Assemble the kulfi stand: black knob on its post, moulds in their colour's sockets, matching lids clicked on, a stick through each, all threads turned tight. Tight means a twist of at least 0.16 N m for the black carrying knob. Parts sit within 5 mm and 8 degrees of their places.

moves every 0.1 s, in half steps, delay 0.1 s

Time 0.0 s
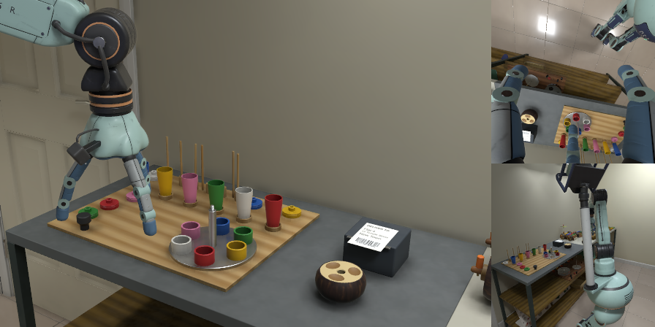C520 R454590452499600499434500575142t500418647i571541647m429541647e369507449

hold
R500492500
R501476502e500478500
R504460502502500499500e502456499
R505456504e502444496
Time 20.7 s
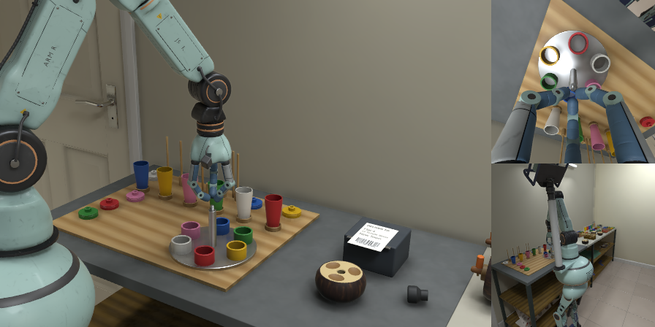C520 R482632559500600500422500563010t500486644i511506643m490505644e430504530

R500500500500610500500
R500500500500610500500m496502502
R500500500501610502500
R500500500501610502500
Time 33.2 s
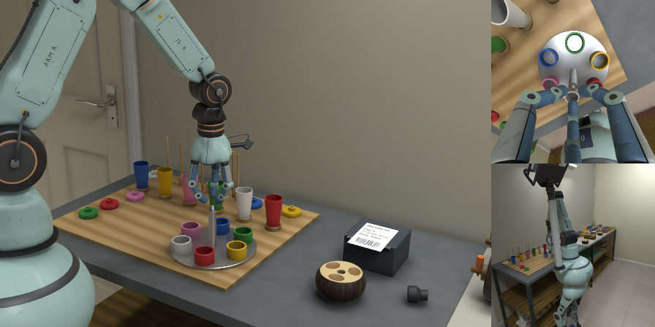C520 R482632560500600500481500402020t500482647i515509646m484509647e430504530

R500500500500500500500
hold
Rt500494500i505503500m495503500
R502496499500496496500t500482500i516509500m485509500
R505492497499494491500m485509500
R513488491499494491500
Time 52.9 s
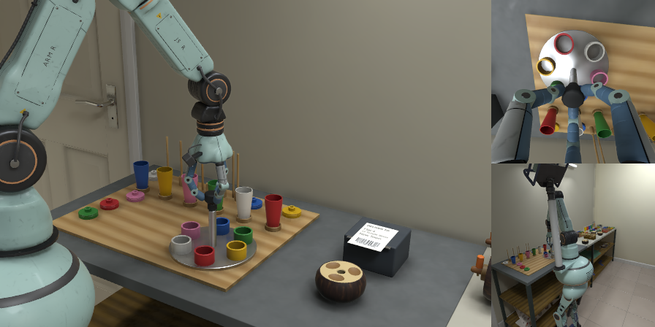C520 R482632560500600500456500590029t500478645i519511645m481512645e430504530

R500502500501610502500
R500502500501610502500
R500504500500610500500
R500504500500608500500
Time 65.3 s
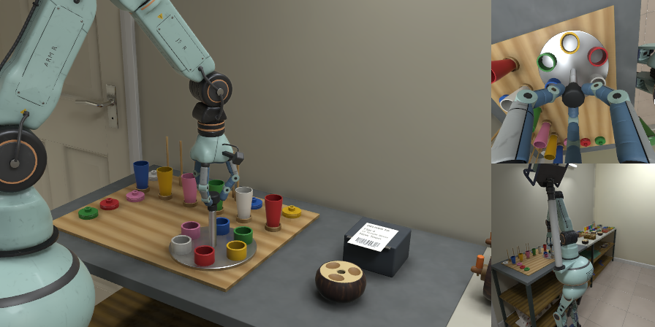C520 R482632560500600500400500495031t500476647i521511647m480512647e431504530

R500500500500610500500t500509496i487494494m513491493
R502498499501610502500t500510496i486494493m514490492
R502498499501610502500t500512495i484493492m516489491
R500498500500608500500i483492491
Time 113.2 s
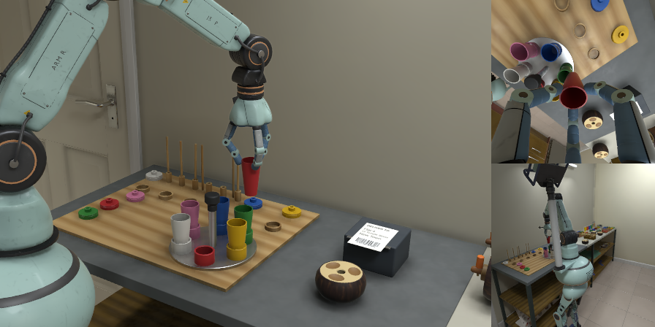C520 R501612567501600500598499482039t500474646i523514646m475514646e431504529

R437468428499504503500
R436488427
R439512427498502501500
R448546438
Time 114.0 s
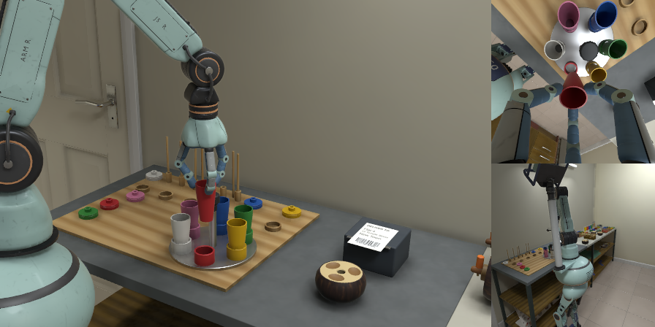C520 R479620542500600500598500478039t500474646i523514646m475514646e419497520

R498552497
R499528498
hold
hold
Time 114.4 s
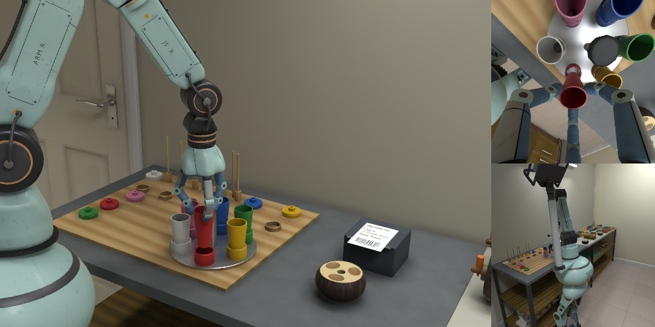C520 R478633541500600500597500478039t500474646i523514646m475514646e427501523

hold
R499518503
R499536503500502500500
R501540502
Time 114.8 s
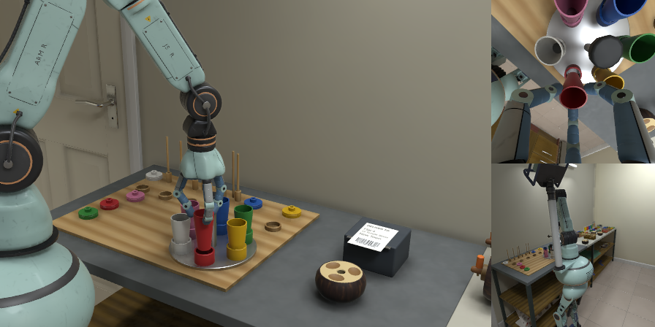C520 R478636541500600500597500477039t500474646i523514646m475514646e430502524

R501534502i487492495m512491495
R500524500
R500518500t500507497i490494496m509494496
R500510500t500503499i497498499m504498499
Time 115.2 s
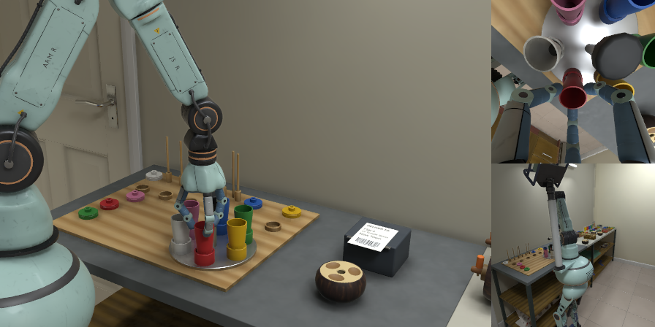C520 R478642541500600500597500477039t500473646i523514646m475513646e434505526

Rt500499500i501501500m500501500
Rt500497500i503502500m498502500
Rt500495500i504503500m496503500
Rt500493500i506503500m494504500
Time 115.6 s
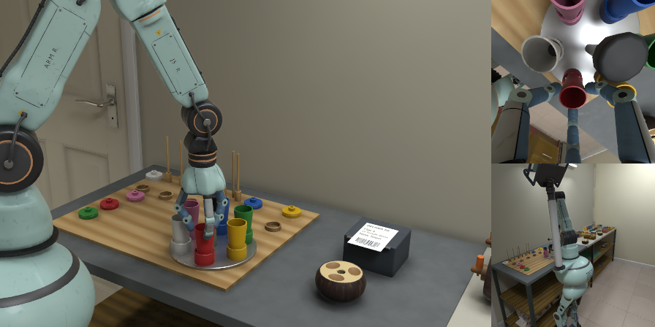C520 R478643541500600500597500477044t500471646i526515646m473515646e435505526

Rm496503500
Rm498501500
hold
hold
R500474500
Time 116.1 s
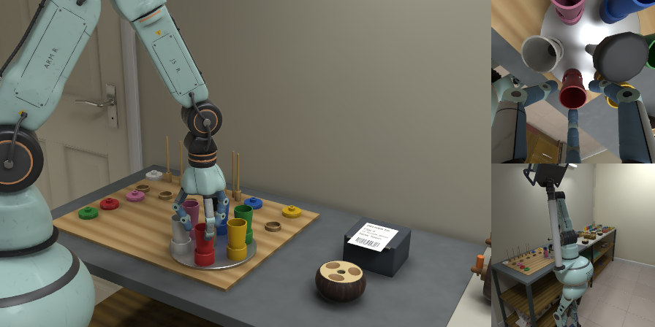C520 R478643541500600500597500477056t500464646i531518646m469518646e435505526

R501446502t500497500i503502500m498502500
R505420508500498500500
R514408522
R535420547500498500500
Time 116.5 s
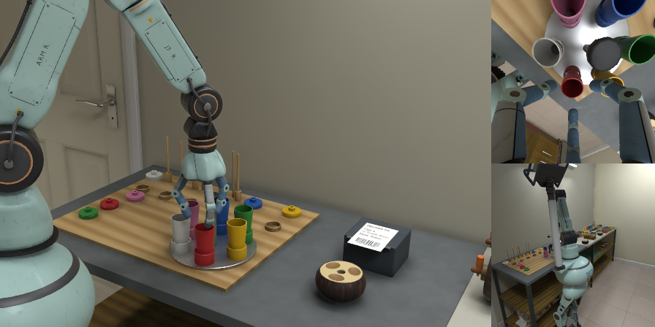C520 R479630543500600500597500478061t500462646i533519646m467519647e424500522

R553446568m499500500
R566484581501498502500
R569512586
R566530584500498500500
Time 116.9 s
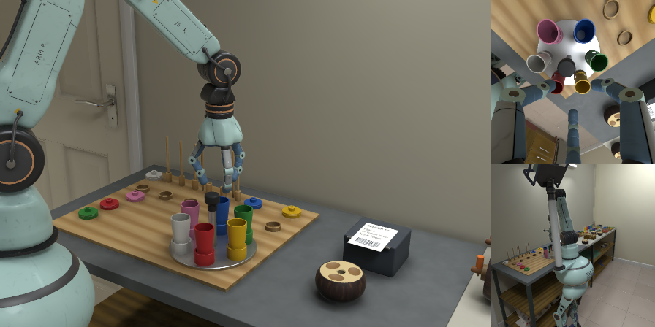C520 R489620555500600500598500479062t500462646i534520646m467519647e428502526

R566538584502496499500
R565542582
R565544579502498499500
R565546579
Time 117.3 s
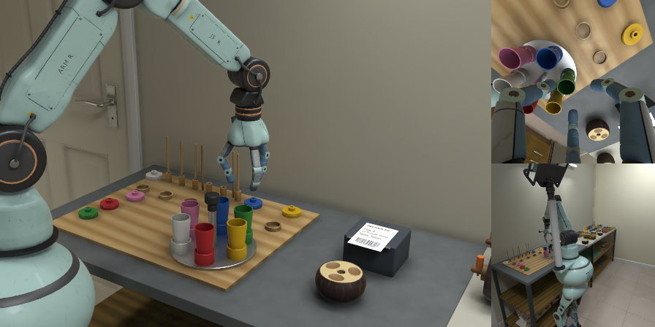C520 R505629575499600500598501481062t500462646i534520646m466519647e446518540

R566548581501498497500
R565548582501496497500
R563550580
R561554577502498499500
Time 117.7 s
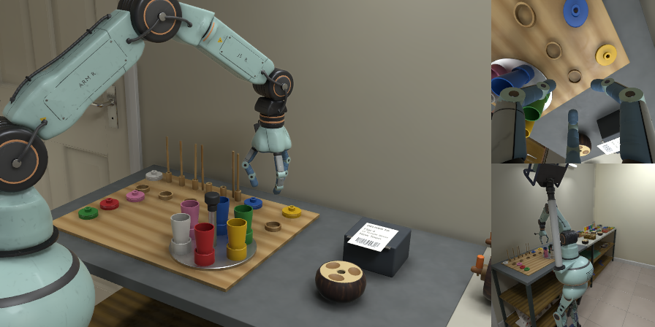C520 R520639593499600499598500482062t500462646i534520646m466519647e458538551

R557556570
R544552550503498498500
R528546529
R513528513
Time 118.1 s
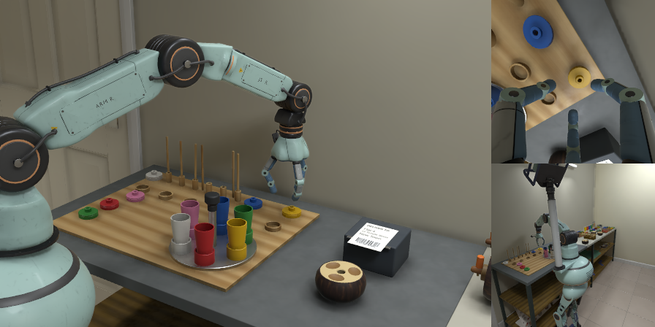C520 R531650606500600500599500484062t500462646i534520646m466519647e465559558

R503510505
hold
hold
R502518499
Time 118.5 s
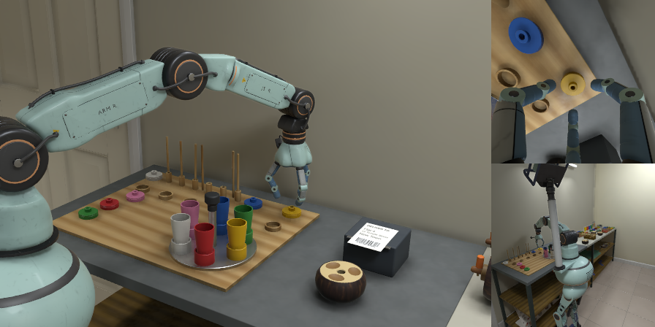C520 R531653607500600500599500484062t500462646i534520646m466519647e465560558

R502536499
R502540499
R500532500
R500524500
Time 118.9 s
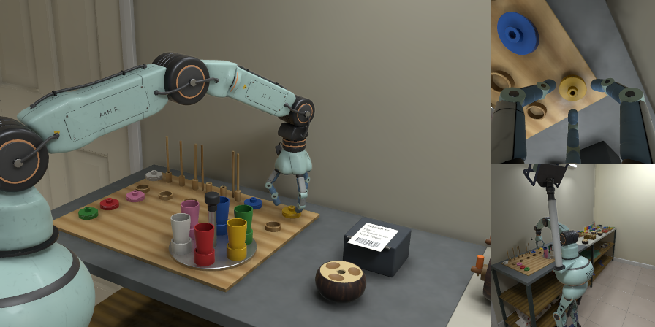C520 R532659607500600500599500484062t500462646i534520646m466519647e466564559

R500516500t500505500i496497500m505497500
R500510500t500511500i490494500m510494500
R500506500t500511500m510494500
Rt500501500i498499500m503499500
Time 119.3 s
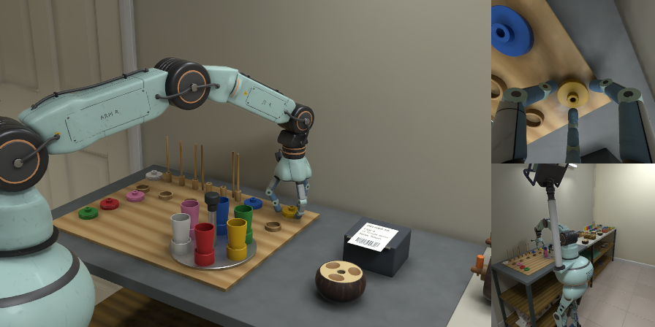C520 R532663607500600500599500484052t500467646i530517646m471517647e466566559

Rt500505498i493496497m508495497
Rt500510496i486492494m514492494
Rt500512496i484491494m516491493
hold
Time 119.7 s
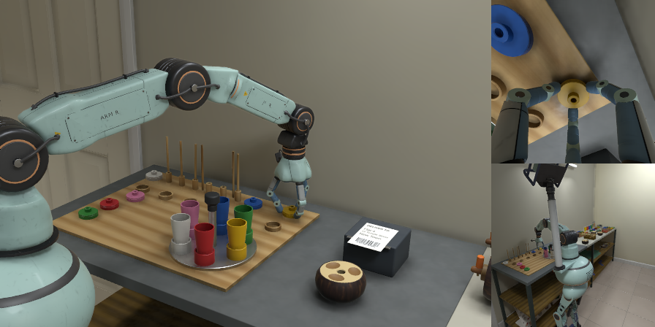C520 R532663607500600500599500484044t500470646i527515646m474515646e466566559

hold
R495478492i486492495
R489456479501498502500
R475440454502498503500
R463438431502500503500
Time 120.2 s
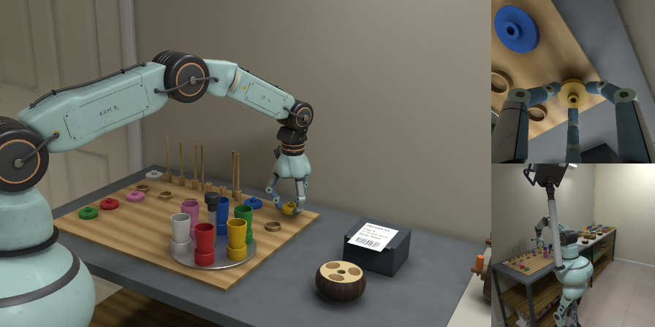C520 R530658605500600501599500484044t500470646i527515646m474515646e465560558

R455438419503500505500
R452444414503498505500
R453448411503498505500
R453452411
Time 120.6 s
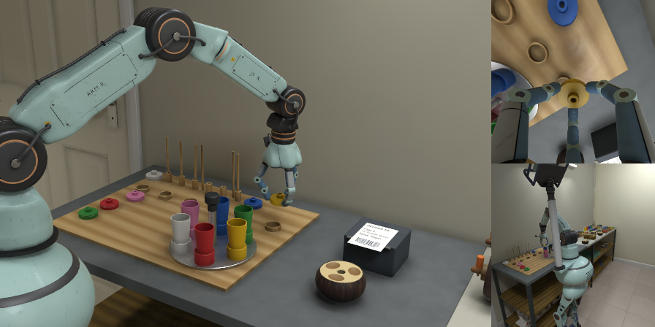C520 R520644586497600504599503485044t500470646i527515646m474515646e457531544

R450452411500498504500
R450454411502498506500
R451456408502498506500
R451462408502498506500
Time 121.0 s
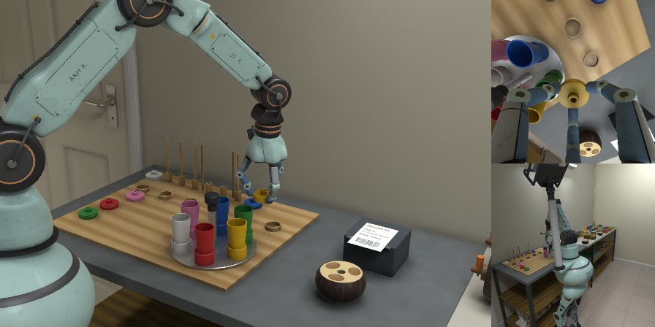C520 R509633567494600506599506487044t500470646i527515646m474515646e448516533

R450476406502498506500
R451494413503500505500
R467516438502500503500
R483532466m514491494
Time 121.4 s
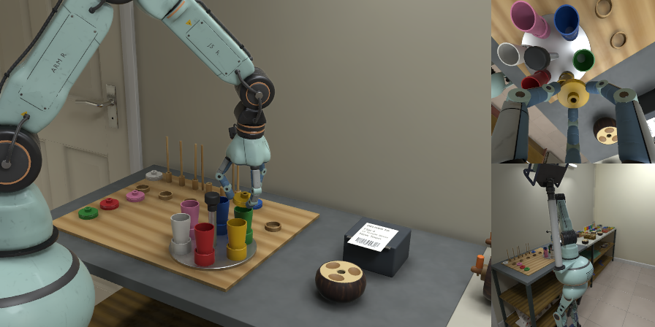C520 R498629548491599509599510487044t500470646i527515646m474515646e441508524

R494526487499498503500
hold
R500500500
hold
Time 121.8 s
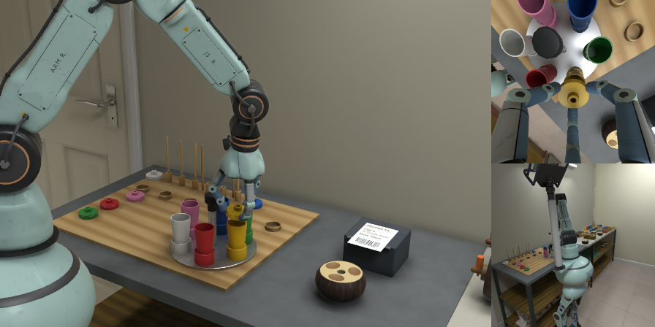C520 R496634545490599509599511488044t500470646i526515646m474514646e443509524

R500502500
R502512503501502502500
R504522507502502503500
R503522505
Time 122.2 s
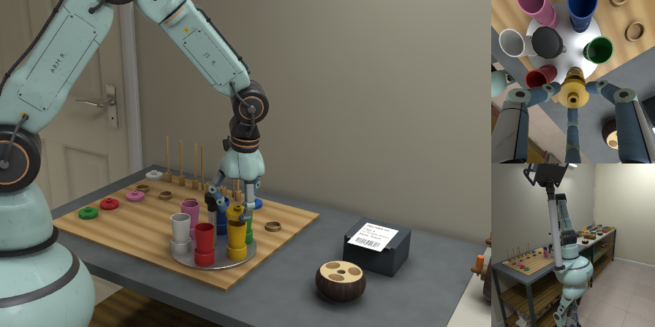C520 R496635545490599510599511488044t500470646i526515646m474514646e443510524

R501516502
R500510500
R500506500
R497502502
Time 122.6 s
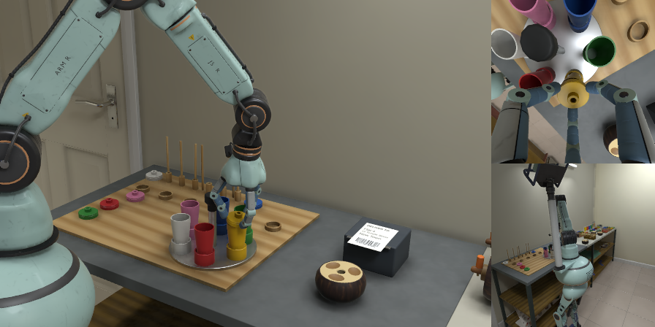C520 R497639546489599510598513488044t500470646i526515646m474514646e446512525

R494502506
R496504505
R498506501
R499506498494500494500
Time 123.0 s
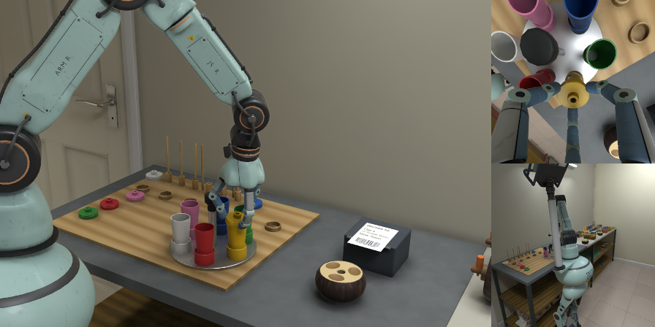C520 R496639547489599510598512488044t500470646i526515646m474514646e446512525

R499506498489500490500
R498506501488500489500
R498506504490500488500
R498504501493500493500
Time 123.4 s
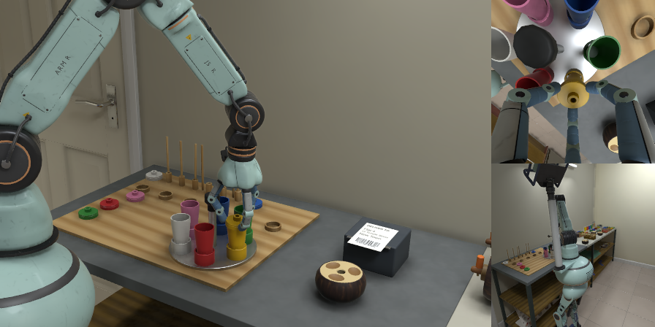C520 R496641547496600503599505487044t500470646i526515646m474514646e444511528

hold
R500502500499500498500
Rt500512496i487491495
hold
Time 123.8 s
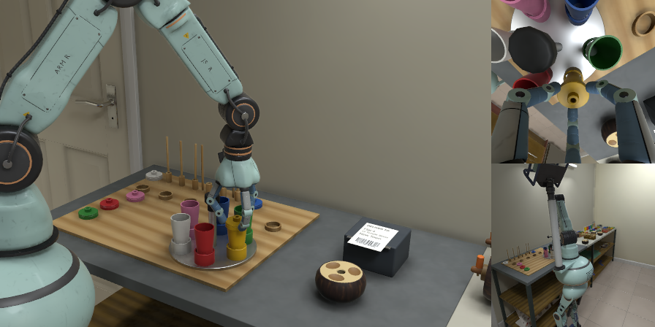C520 R496641547499600501599501487044t500470646i526515646m474514646e443511528

Rt500515494i483489492m518490492
Rt500524489i472483484m528484484
R500506500t500527487i468481481m532482481
R500510500m532481481
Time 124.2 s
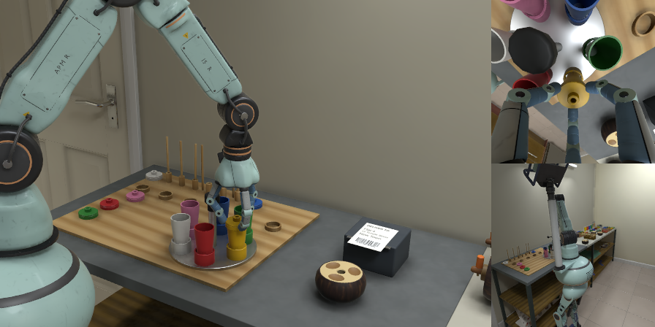C520 R496641547499600501599501487043t500471645i526514645m475514645e443511528

R502514499
R502518499
R500520500
Ri467482481m532482480
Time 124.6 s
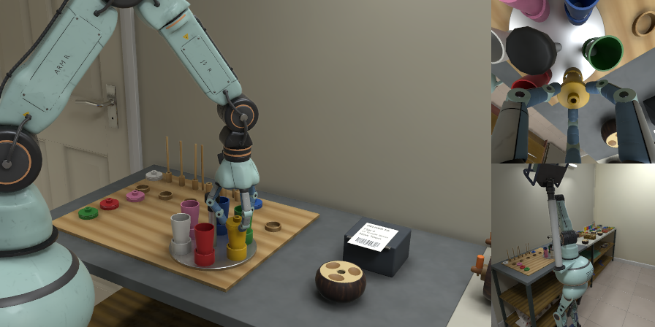C520 R496642547499600501599501487043t500471645i526514645m475514645e444511528

hold
R502518499
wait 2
R500514500
R500508500
R500506500
R500504500t500520492i475486487m525486487
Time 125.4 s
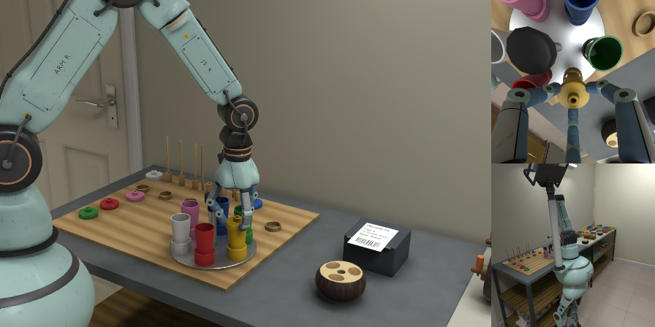C520 R496641547499600501599501487043t500471645i526515645m475514645e444511528

Rt500507498i491495497m509495497
Rt500499500i501500500m499500500
Rt500497500i502501500m498501500
Rt500497500i502501500m498501500
hold
R500498500
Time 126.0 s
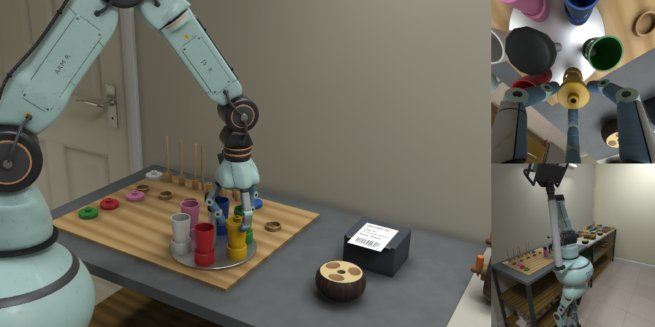C520 R496642547499600501599501487050t500467645i529516645m472516645e444511528

R500476500
R497450502500502500500t500497500i503502500m497502500
R489424512500506500500t500496501i504503501m496503501
R477410524500510500500t500496501m496503501
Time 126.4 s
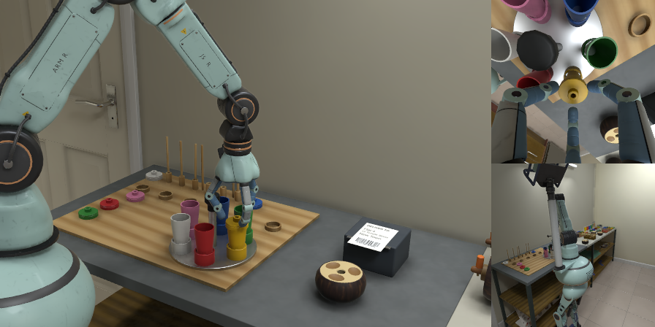C520 R496637547499600501599501487052t500466645i530517645m471516645e441509527

R458422546500510500500t500497501m497502501
R442450566500510500500
R434482578499510503500
R430506583499510503500m499500500
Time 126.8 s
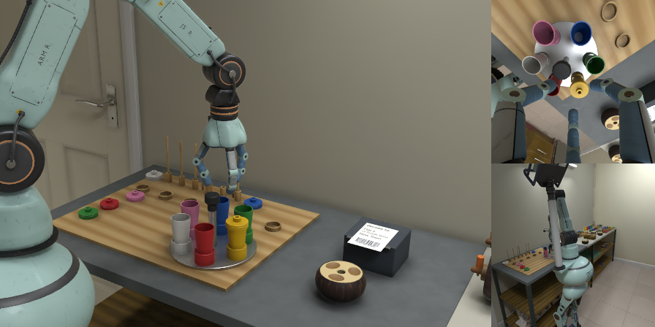C520 R486620559500600500598500478060t500462647i533519646m467519647e426501527

R430524580501510502500
R431534578501510502500
R431538578501510502500
R432538579502510499500
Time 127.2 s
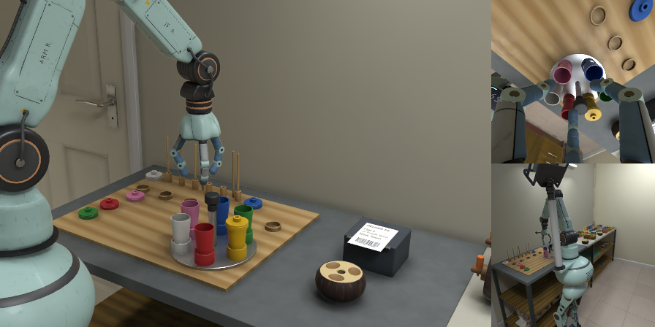C520 R473624574499600500596501472061t500462647i533519646m467519647e423502533

R432538579502510499500
R432538579501510502500
R432538579501510502500
R432538579501510502500
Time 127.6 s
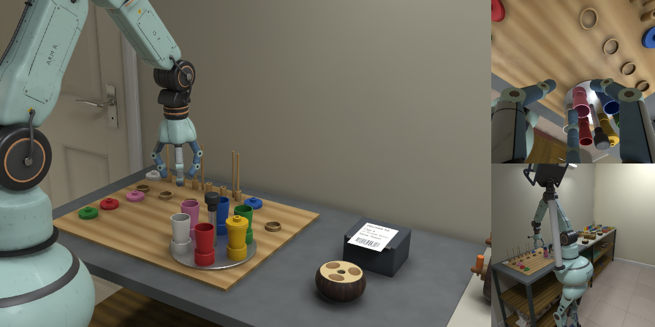C520 R458632592500600500593500465061t500462647i533519646m467519647e422506544

R432538579501510502500
R432538579503510501500
R434538578502510499500
R433538576500510500500
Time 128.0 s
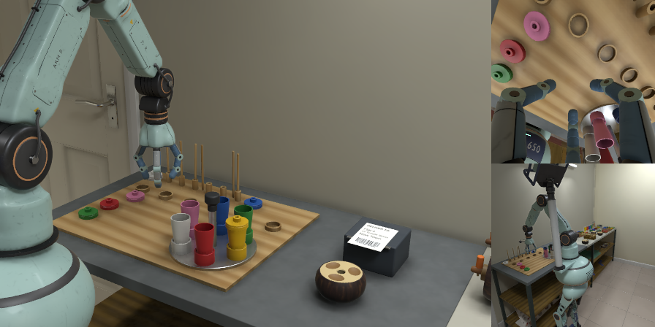C520 R443641609500600500590500457061t500462647i533519646m467519647e419513556

R433540576501510502500
R438540573501510502500
R450534558503508501500
R465524539503506501500
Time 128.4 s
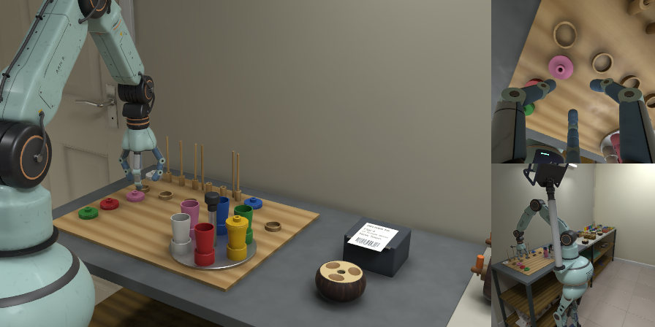C520 R427651628500600499586499450061t500461647i533519646m467519647e413524572

R481512519
hold
hold
hold
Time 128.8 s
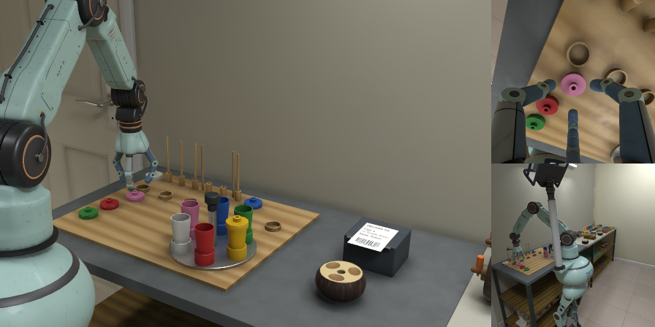C520 R424653632500600500585500448061t500461647i533519646m467519647e412526573

hold
R500518500
R502534499
R503538501
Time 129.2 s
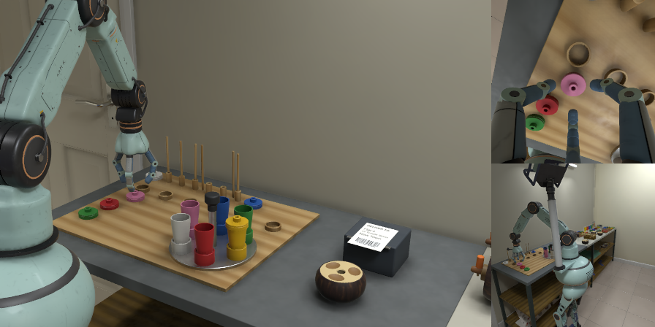C520 R424655631500600500586500448061t500461647i533519646m467519647e412527575

R501532502
R500524500
R499516498t500506500i495497500m505497500
R500508500t500512500i490494500m510494500
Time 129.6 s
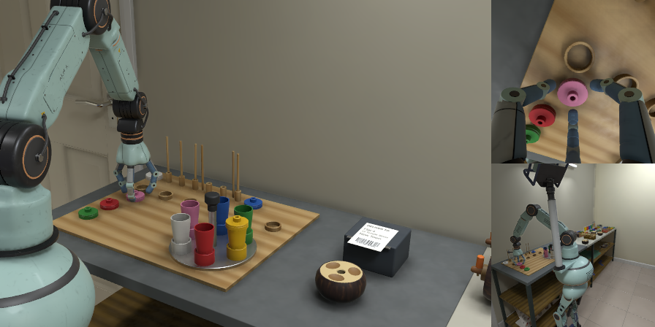C520 R424662632500600500586500448061t500462647i533519646m467519647e413531577

R500504500t500509500i493496500m507496500
R500502500t500504499i495497499m505497499
Rt500507497i490494496m511494496
Rt500512495i483491493m517490493
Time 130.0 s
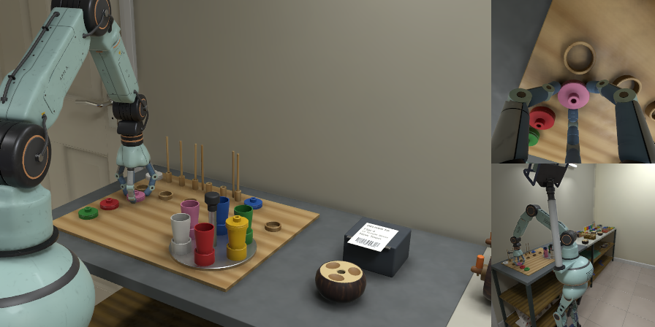C520 R424662632500600500586500448048t500469647i528516647m472516647e413531578

hold
hold
R508484490499498498500i485491494
R519466474499496498500
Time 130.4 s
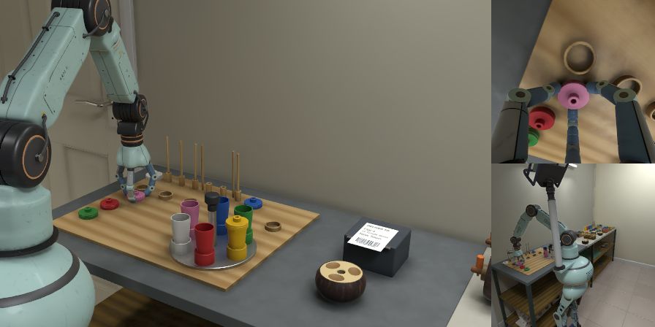C520 R424663631500600500586500448045t500470646i526516646m472515646e413531578

R535454451498494497500
R551454432495492496500
R559454425495490496500
R559456422495488496500
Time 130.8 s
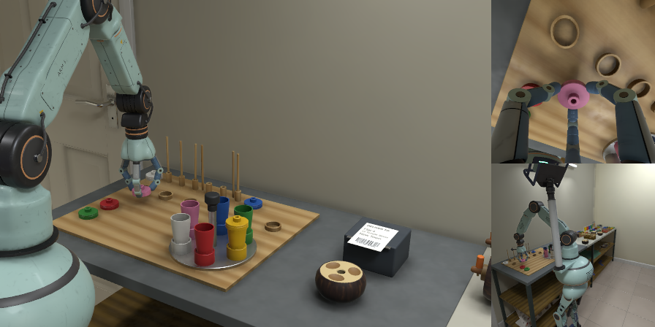C520 R431654622502600499588498452045t500470646i527515646m472515646e415523570

R560458419495488496500
R558460420495490496500m517492494
R561460421495490496500
R561462421495490496500
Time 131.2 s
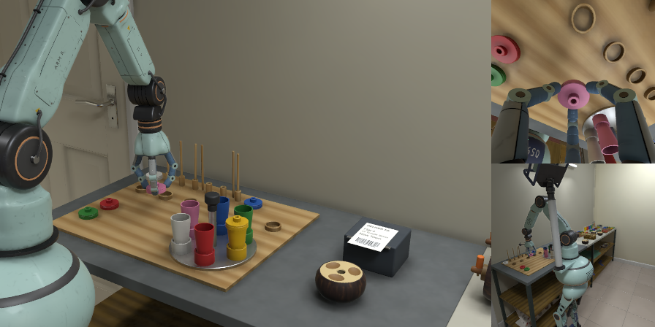C520 R446643602505600496592494461045t500470646i527515646m473515646e419511553

R561462421495490496500
R560462419492488495500
R560468419492488495500
R559474422495490496500
